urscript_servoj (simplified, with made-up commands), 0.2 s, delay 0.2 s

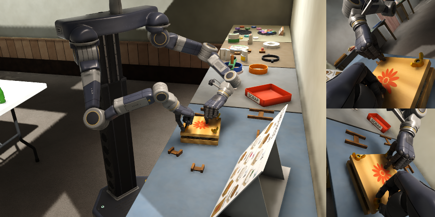R joints 20 38 -64 92 49 -73 -22, 430 52 926, -1 1 -100, 31 95 1, 0, tips 3 37 122, 18 57 126, 7 45 62, -10 43 56, -22 42 51. L joints 60 65 -97 76 120 -66 -86, 460 179 919, 1 -25 -97, -3 97 -25, 0, tips 21 -44 80, 17 -49 125, 6 -44 74, -10 -40 67, -22 -39 60. Torso joints 648. Base. Camera 1378 -848 1658, -70 57 -44, 65 76 -5
right: servoj([0.3498, 0.6562, -1.1148, 1.6119, 0.8615, -1.2690, -0.3800])
right: rq_move(255)
right: set_thumb([0.003, 0.037, 0.122])
right: set_index([0.018, 0.057, 0.126])
right: set_middle([0.007, 0.045, 0.062])
right: set_ring([-0.010, 0.043, 0.056])
right: set_little([-0.022, 0.042, 0.051])
left: servoj([1.0507, 1.1430, -1.6955, 1.3278, 2.1016, -1.1446, -1.4993])
left: rq_move(255)
left: set_thumb([0.021, -0.044, 0.080])
left: set_index([0.017, -0.049, 0.125])
left: set_middle([0.006, -0.044, 0.074])
left: set_ring([-0.010, -0.040, 0.067])
left: set_little([-0.022, -0.039, 0.060])
set_torso([0.648])
set_base([0.000, 0.000, 0.0000])

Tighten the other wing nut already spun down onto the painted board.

right: servoj([0.2891, 0.7795, -1.0845, 1.4402, 1.1479, -1.3436, -0.7879])
right: rq_move(239)
right: set_thumb([0.003, 0.031, 0.122])
right: set_index([0.018, 0.063, 0.125])
right: set_middle([0.007, 0.045, 0.063])
right: set_ring([-0.010, 0.043, 0.055])
right: set_little([-0.021, 0.042, 0.051])
left: servoj([1.0396, 1.1313, -1.7074, 1.3111, 2.0868, -1.1345, -1.5095])
left: set_thumb([0.022, -0.044, 0.081])
left: set_index([0.013, -0.060, 0.127])
left: set_middle([0.006, -0.043, 0.075])
left: set_ring([-0.010, -0.040, 0.066])
set_torso([0.647])
set_base([0.000, 0.000, -0.0001])
